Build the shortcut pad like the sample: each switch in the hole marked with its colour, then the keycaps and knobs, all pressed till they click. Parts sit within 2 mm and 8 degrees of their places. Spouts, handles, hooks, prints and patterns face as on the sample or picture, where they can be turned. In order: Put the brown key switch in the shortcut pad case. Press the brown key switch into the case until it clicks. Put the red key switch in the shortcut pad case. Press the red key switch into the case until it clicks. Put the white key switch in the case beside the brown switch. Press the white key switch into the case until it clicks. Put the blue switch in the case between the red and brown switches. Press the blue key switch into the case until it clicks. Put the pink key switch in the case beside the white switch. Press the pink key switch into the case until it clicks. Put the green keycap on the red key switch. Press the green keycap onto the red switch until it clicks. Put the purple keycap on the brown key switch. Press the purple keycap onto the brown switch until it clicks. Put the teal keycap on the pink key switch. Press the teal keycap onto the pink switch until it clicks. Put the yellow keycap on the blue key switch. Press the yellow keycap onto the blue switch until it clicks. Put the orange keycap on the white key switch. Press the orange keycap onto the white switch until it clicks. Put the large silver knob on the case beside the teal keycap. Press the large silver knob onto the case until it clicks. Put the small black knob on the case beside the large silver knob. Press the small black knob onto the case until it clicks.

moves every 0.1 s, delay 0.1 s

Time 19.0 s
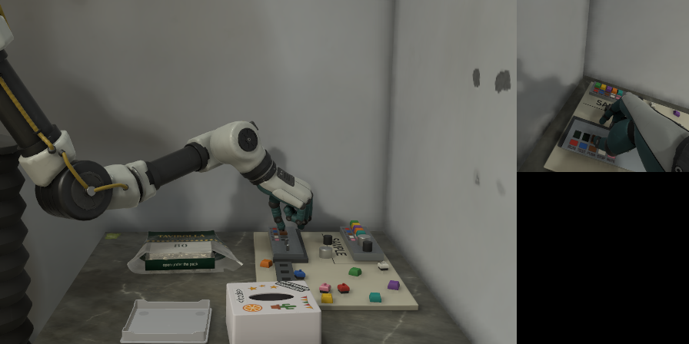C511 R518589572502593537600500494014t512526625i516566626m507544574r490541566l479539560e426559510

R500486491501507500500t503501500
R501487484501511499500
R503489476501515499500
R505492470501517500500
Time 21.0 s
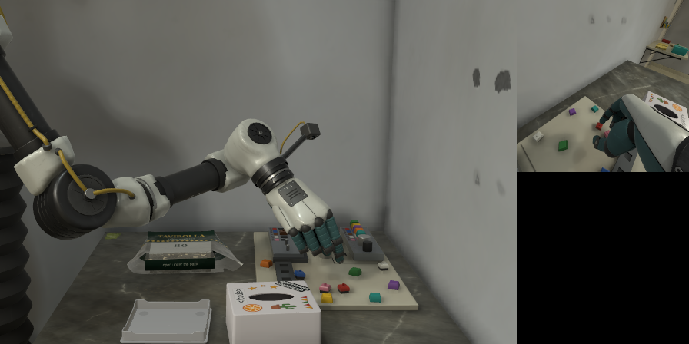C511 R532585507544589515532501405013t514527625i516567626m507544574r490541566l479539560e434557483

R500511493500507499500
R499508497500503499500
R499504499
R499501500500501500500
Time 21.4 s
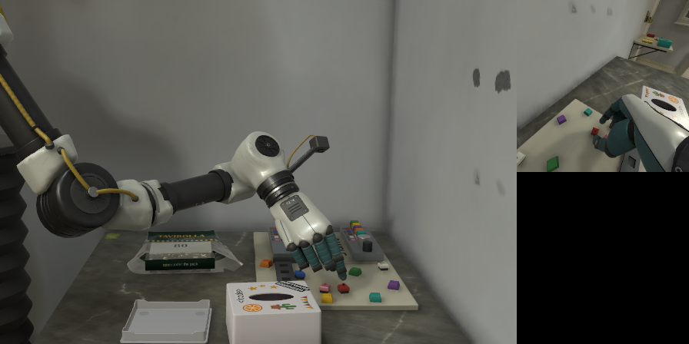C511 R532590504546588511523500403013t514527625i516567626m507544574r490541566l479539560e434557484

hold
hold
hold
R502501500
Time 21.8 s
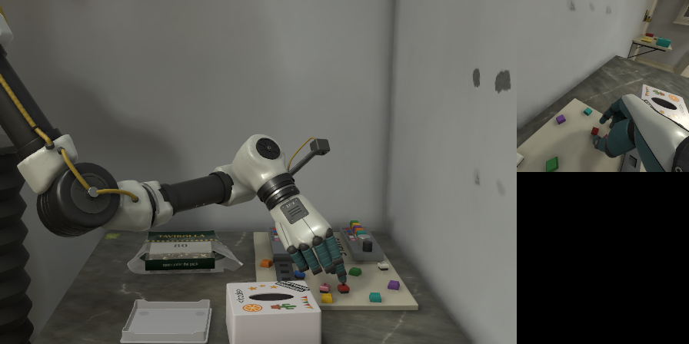C511 R532590504546588511522500403013t514527625i516567626m507544574r490541566l479539560e434557484

R504505500
R505508500
R504508501
R502507500
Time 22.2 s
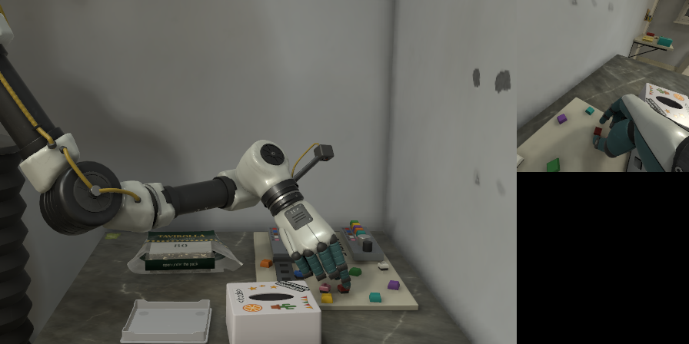C511 R535594504546588511522500403013t514527625i516567626m507544574r490541566l479539560e435557486

R500505500
hold
hold
hold
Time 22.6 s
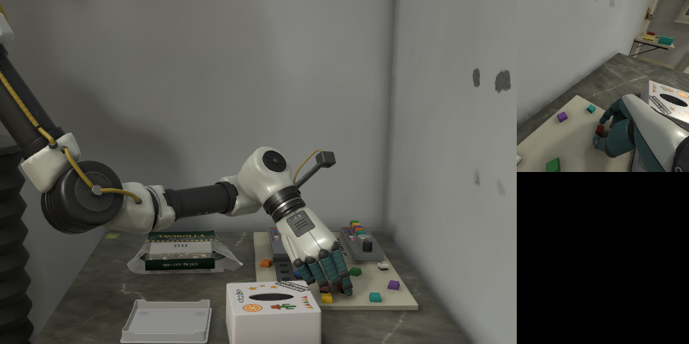C511 R535596504546588511523500403013t514527625i516567626m507544574r490541566l479539560e435557487

Rt501506500i500494500
R499499500
Rt500505500i500494500
Rt500505500i501494500
Rt500505500
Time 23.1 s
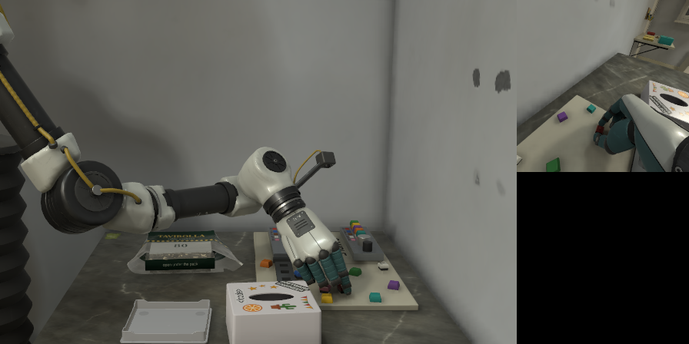C511 R535596504546588511523500403005t515532625i516561626m507544574r490541566l479539560e435557487

Rt500503499i500496499r500500499l500500499
Ri500496498m500500498r500500498l500501498
hold
Rm500500497r500500498l500501498
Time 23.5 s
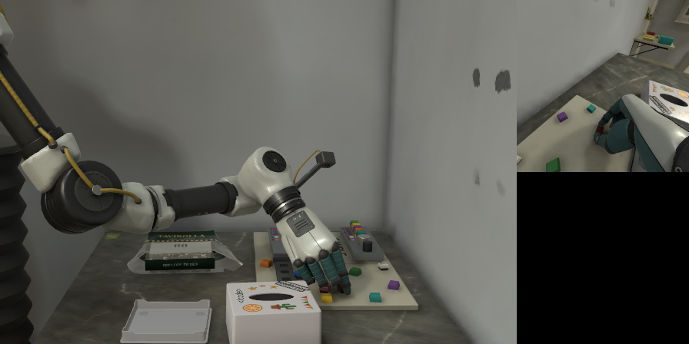C511 R535596504546588511523500403004t515532625i516560626m507544572r490541564l479540558e435557487

hold
hold
hold
R499496500
R498491500499499500500
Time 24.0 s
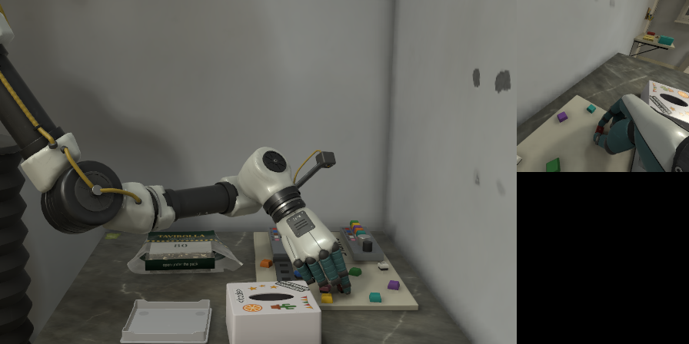C511 R535596504546588511523500403004t515532625i516559626m507544571r490541563l478540557e435557487

R498482504499496500500
R496474510500492500500
R493472519500488500500
R491476528500484500500
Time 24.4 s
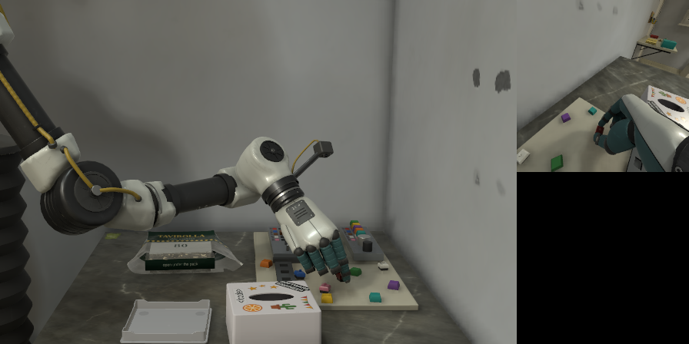C511 R534589507545588514530500405004t515532625i516559626m507544571r490541563l478540557e435557485

R489483536500481500500
R488488540500480500500
R487492542500480500500
R487493543501480500500
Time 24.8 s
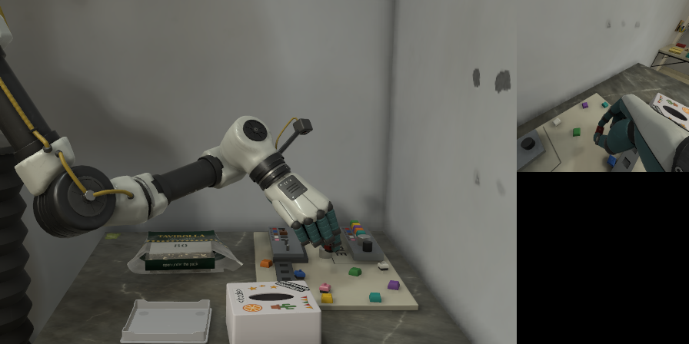C511 R530583522539589525554500416004t515532625i516559626m507544571r490540563l478540557e431559489

R487495543501480500500
R488496544500480500500
R488497544500480499500
R487497545501480499500
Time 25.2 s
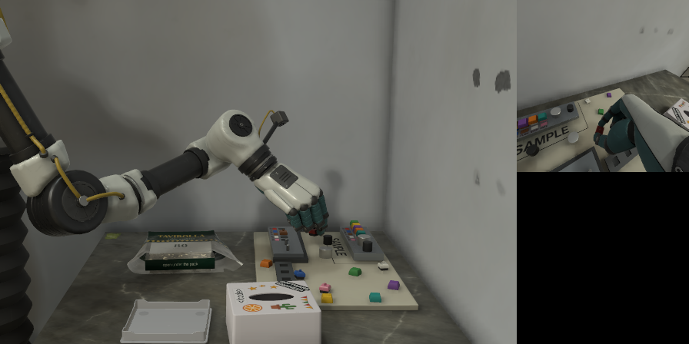C511 R525581541530589535576500435004t515532625i516559626m507544571r490540563l478540557e426561497

R487499544501480500500
R487499544500480500500
R488500543500480500500
R488501542501480500500i500498500r500500499
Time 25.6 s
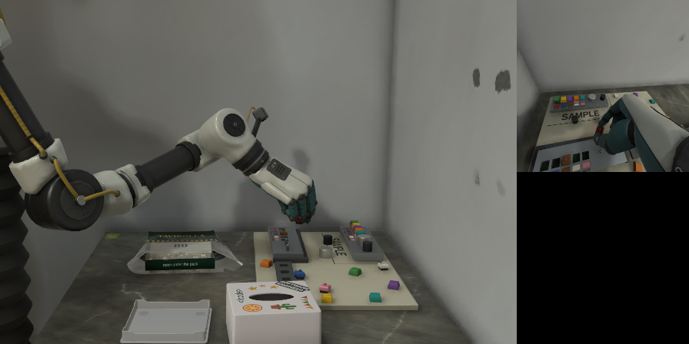C511 R520582560519589542591500459004t515532625i516559626m507544571r490540563l478540557e423561506

R489503540501480500500
R489505536500481500500
R491508531500483500500
R493511523501486500500
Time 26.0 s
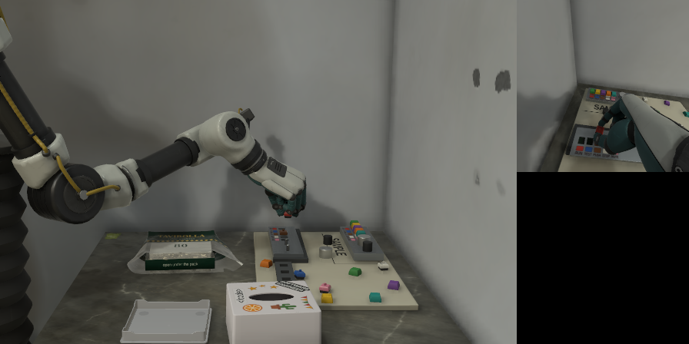C511 R515584576507589546599500486005t515532625i515560626m507544570r490540562l478540557e423559512

R495512515501490500500
R497510507500495500500
R498507502500498500500
hold
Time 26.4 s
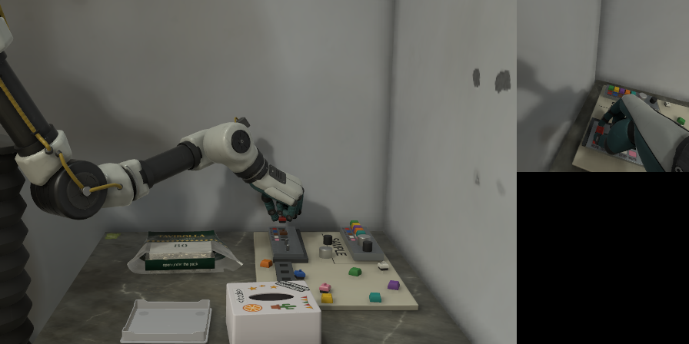C511 R514589582501588547600500498005t515532625i515560626m507544570r490540562l478540557e423559513

hold
hold
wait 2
R499501500500498499500
R499503500500497499500
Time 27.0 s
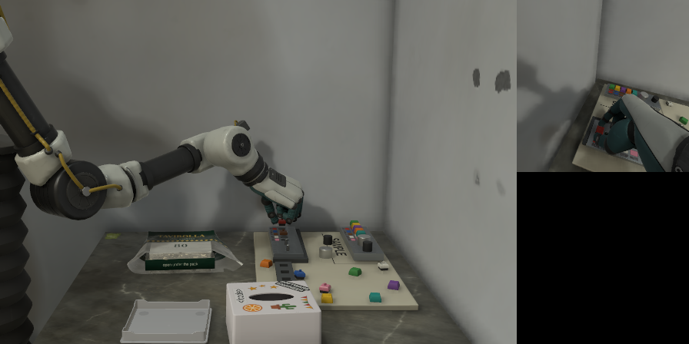C511 R514590582501588547600500498005t515532625i515560626m507544570r490540562l478540557e423559513

R499504500500497500500
R499503500
hold
hold
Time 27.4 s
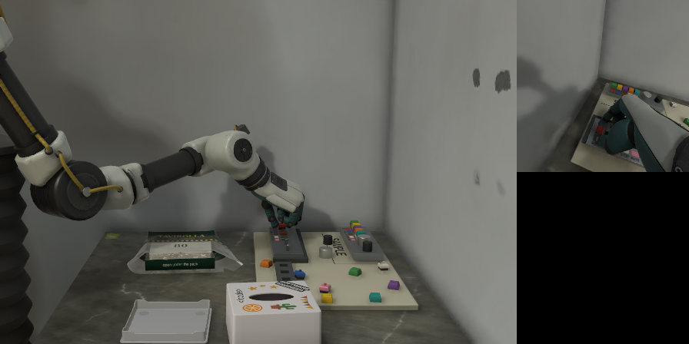C511 R514592582499588547600500502004t515532625i515560626m507544570r490540562l478540557e423559512

Rt500501500i500499500
Rt500499500i500501500
Rt500496500i500503500
Rt500494500i499505500
